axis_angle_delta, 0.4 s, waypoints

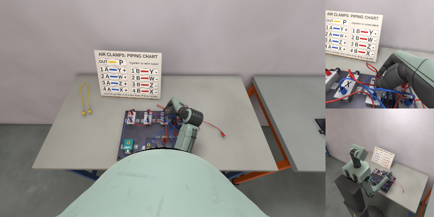R 567 -19 88, 11 50 -86, 98 -18 3, 0, tips 20 43 149, 21 70 151, 8 54 76, -13 52 67. Base. Head 0 56. Camera 101 0 811, 56 0 -83, 0 -100 0

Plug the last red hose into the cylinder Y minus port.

position: 0.1 0.0 -0.4; rotation: 0.77 0.64 -0.02 1.3; gripper: 0.1; thumb: 0.1 1.2 -0.3; index: 0.2 -1.2 -0.4; middle: 0.0 0.0 0.0; ring: 0.0 -0.1 0.0
base: 0.0 0.0 0.0
head: -0.2 0.0
